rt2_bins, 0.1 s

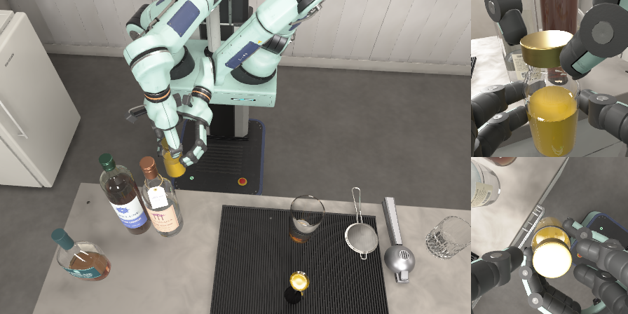R 599 -39 165, 0 -1 -100, -86 -51 0, 56, tips 0 -40 176, 15 39 178, -15 39 178. L 590 -35 90, 91 -28 -31, -30 -95 -1, 51, tips 0 40 176, 15 -33 178, -15 -33 178. Camera 1177 190 956, -56 -5 -82, -8 100 0

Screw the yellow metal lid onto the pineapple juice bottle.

0 128 128 131 128 128 128 160 128 128 128 128 128 128 128 128 128 128 128 128 128 128 128 195 128 128 128 128 128 128 128 128 128
